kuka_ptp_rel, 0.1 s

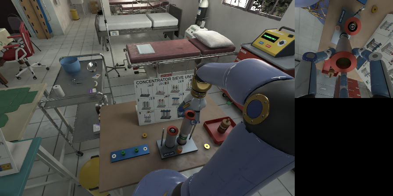R joints 95 10 75 117 -11 61 -10, 375 -159 245, 0 0 -100, 99 -10 0, 48, tips 0 -33 146, 28 16 146, -27 16 146. Torso joints 581. Base. Camera 21 132 761, 71 -16 -69, -23 -97 0

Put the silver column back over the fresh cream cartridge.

PTP_REL {A1 -0.26, A2 0.17, A3 -0.16, A4 0.21, A5 -0.21, A6 -0.27, A7 0.24}
GRIP(33.6)
